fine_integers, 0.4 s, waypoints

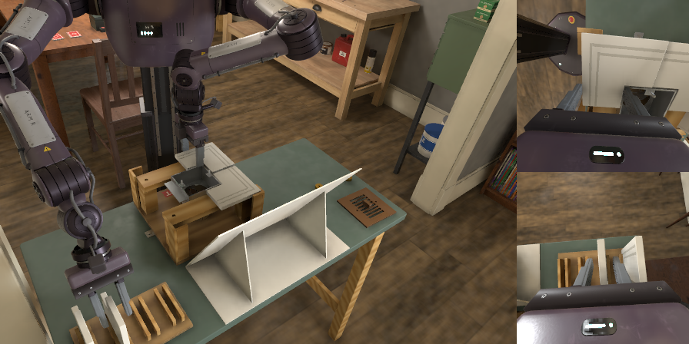R 716 -174 119, 47 18 -87, 35 -94 0, 36. L 256 51 148, -1 1 -100, 94 34 0, 76. Base. Camera 1190 -80 846, -73 27 -62, 28 96 8
71645,-17389,11878,-28996,-5241,-7781,3634,25602,5057,14812,-17917,-25634,-111,7602,0,0,0

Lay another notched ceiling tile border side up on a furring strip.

71702,-17463,11856,-28993,-5240,-7785,34,25583,5058,14837,-17923,-25625,-121,9002,-3,-6,3
